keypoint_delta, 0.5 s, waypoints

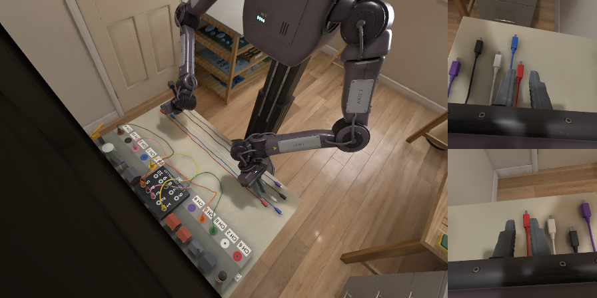R -213 792 745, -58 67 46, 67 8 74, 19. L 233 792 315, 52 68 -52, -66 -6 -75, 19. Base. Camera 1661, 8 84 54, 99 -10 0

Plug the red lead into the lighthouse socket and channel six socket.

R500530489502489522504484520 L494530505510487494512482491 B500500500
